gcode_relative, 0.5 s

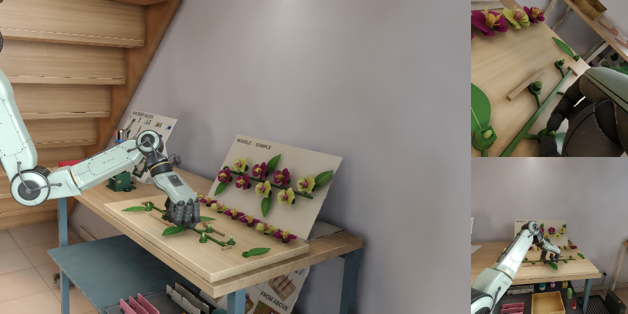R 612 -108 28, 0 0 -100, 56 -83 0, 3, tips 23 40 128, 24 69 131, 8 54 75, -13 51 67. Camera 424 -1309 481, 26 95 -19, 96 -26 5

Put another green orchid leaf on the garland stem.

G91 G1 X0.4 Y-0.1 Z-1.4 A0.0 B0.0 C0.0 S0.0
